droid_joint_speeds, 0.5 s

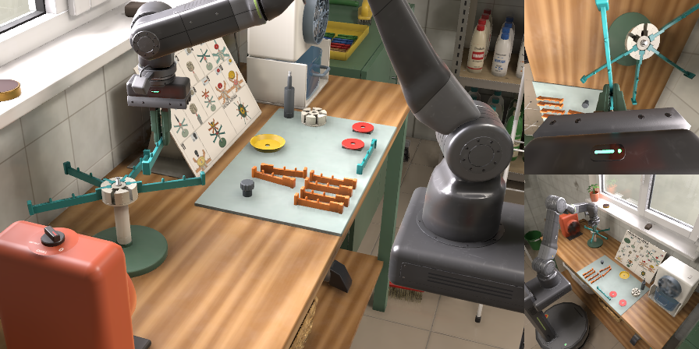R joints -19 43 66 0 71 -84, 630 132 231, 0 0 -100, 97 23 0, 5. Torso joints 537. Base. Camera 2 1255 859, 31 -82 -49, -94 -35 1

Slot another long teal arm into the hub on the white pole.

[-0.27, 0.34, -0.52, 0.00, 0.19, 0.33, 1.00, 0.000, 0.000, 0.000, 0.000]
